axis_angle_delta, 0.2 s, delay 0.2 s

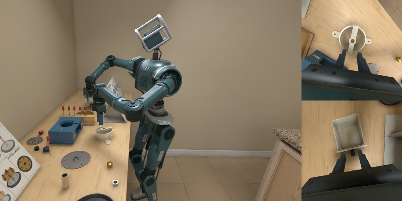R 401 -408 78, -5 -41 -91, -99 13 0, 38. L 416 91 116, 0 0 -100, -8 100 0, 33. Base. Camera 583 1051 606, -44 -84 -33, -90 43 8

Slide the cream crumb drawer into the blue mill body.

right position: 0.0 -0.3 -4.0; rotation: 0.12 -0.19 0.97 0.3
left position: 0.0 0.0 0.0
base: 0.0 0.0 0.0
